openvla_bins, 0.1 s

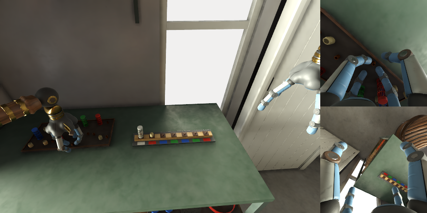R 498 7 581, 0 80 61, -99 -6 8, 195, tips 0 -110 179, 109 0 179, 0 109 179, -109 0 179. L -462 186 805, 0 80 61, 9 60 -79, 69, tips 0 44 179, 22 0 179, 0 -45 179, -22 0 179. Base. Camera 672, 0 -79 -61

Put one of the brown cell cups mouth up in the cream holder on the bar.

128 128 128 128 128 128 255 128 128 128 128 128 128 128 128 128 128 128 128 128 128 128 128 128 128 91 128 128 128 128 128 128 128 128 128 128 128 128 128 128 128
